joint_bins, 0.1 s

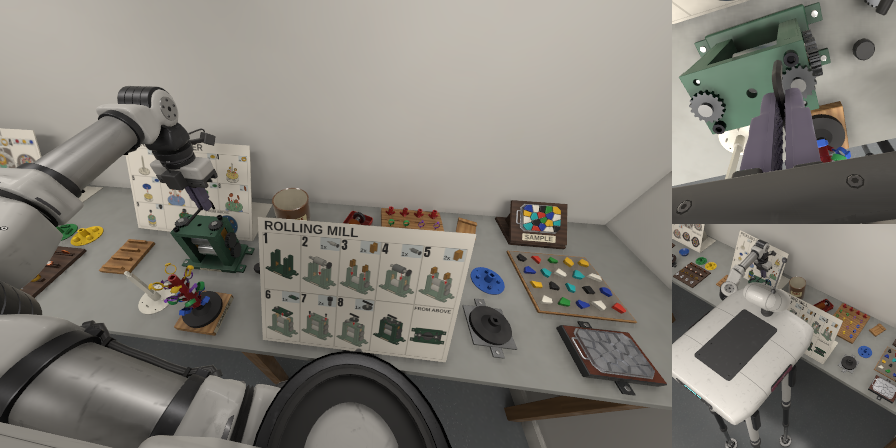R joints -92 111 86 86 70 95 6, 618 398 1094, 0 0 -100, -3 -100 0, 5. Torso joints 664. Base. Head 9 46. Camera 250 12 1457, 69 10 -72, 15 -99 0

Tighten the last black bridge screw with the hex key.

127 127 128 131 130 127 137 0 128 128 128 128 128 128
